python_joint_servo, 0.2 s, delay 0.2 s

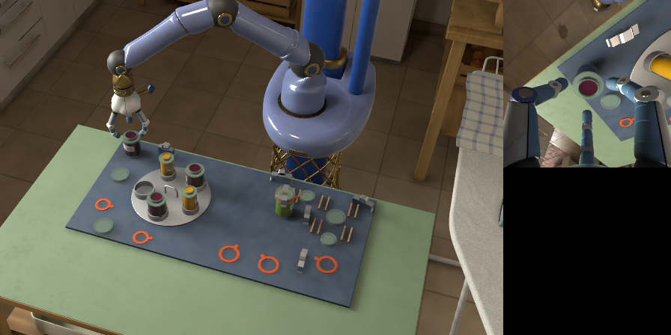R joints 57 46 -2 77 2 58 -86, 351 -477 112, 0 0 -100, 90 44 0, 66, tips 0 -41 147, 36 20 147, -35 20 147. Torso joints 536. Base. Camera 1719 328 1537, -67 -20 -72, -31 95 3
arm.servo_j([1.002, 0.796, -0.037, 1.338, 0.034, 1.011, -1.503])
arm.gripper.move(0.066)
arm.move_thumb(0.000, -0.041, 0.147)
arm.move_index(0.036, 0.020, 0.147)
arm.move_middle(-0.035, 0.020, 0.147)
torso.move(0.536)
base.move(0.000, 0.000, 0.000)

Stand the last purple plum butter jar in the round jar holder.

arm.servo_j([1.001, 0.816, -0.036, 1.349, 0.033, 0.978, -1.502])
arm.move_middle(-0.035, 0.021, 0.147)
